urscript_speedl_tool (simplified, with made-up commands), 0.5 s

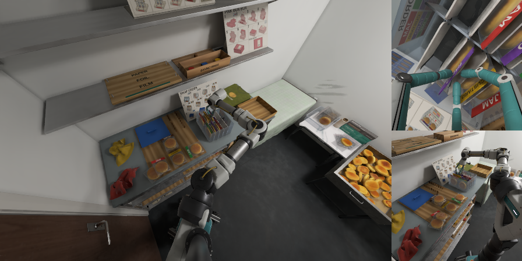R 136 918 784, -12 97 23, -84 3 -54, 17, tips 0 -16 200, 13 8 200, -13 8 200. Base. Head -68 56. Camera 1054, 0 84 55, 100 0 0

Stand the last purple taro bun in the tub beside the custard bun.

speedl(in_tool([-0.002, 0.000, -0.019, 0.00, 0.00, 0.00]), a=5)
rq_move(226)
set_thumb([0.000, 0.000, 0.000])
set_index([0.000, 0.000, 0.000])
set_middle([0.000, 0.000, 0.000])
set_base([0.000, 0.000, 0.000])
set_head([0.00, 0.00])
